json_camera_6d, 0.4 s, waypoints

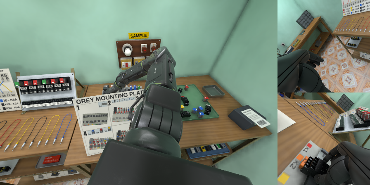R -195 56 771, -6 77 63, -99 2 -11, 14, tips 12 20 104, 13 56 106, 6 37 53, -9 36 47, -18 35 43. L -506 325 11, 0 73 68, 97 18 -19, 81, tips 13 10 103, 18 -89 104, 3 -90 105, -11 -90 102, -24 -88 86. Base. Head -75 43. Camera 1407, 0 -73 -68
{"right": {"position": [-0.195, 0.056, 0.771], "rotation": [0.097, 0.632, -0.769, -0.994, 0.017, -0.110], "gripper": 0.014, "thumb": [0.012, 0.020, 0.104], "index": [0.013, 0.056, 0.106], "middle": [0.006, 0.037, 0.053], "ring": [-0.009, 0.036, 0.047], "little": [-0.018, 0.035, 0.043]}, "left": {"position": [-0.506, 0.325, 0.011], "rotation": [0.259, -0.659, 0.706, 0.966, 0.176, -0.189], "gripper": 0.081, "thumb": [0.013, 0.010, 0.103], "index": [0.018, -0.089, 0.104], "middle": [0.003, -0.090, 0.105], "ring": [-0.011, -0.090, 0.102], "little": [-0.024, -0.088, 0.086]}, "base": [0.000, 0.000, 0.000], "head": [-1.309, 0.751]}

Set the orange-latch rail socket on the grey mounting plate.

{"right": {"position": [-0.195, 0.056, 0.771], "rotation": [0.097, 0.632, -0.769, -0.994, 0.017, -0.111], "gripper": 0.021, "thumb": [0.012, 0.014, 0.105], "index": [0.013, 0.063, 0.106], "middle": [0.006, 0.037, 0.054], "ring": [-0.009, 0.036, 0.048], "little": [-0.018, 0.034, 0.044]}, "left": {"position": [-0.506, 0.325, 0.011], "rotation": [0.259, -0.660, 0.705, 0.966, 0.177, -0.189], "gripper": 0.081, "thumb": [0.013, 0.010, 0.103], "index": [0.018, -0.089, 0.104], "middle": [0.003, -0.090, 0.105], "ring": [-0.011, -0.090, 0.102], "little": [-0.024, -0.088, 0.086]}, "base": [0.000, 0.000, 0.000], "head": [-1.309, 0.751]}
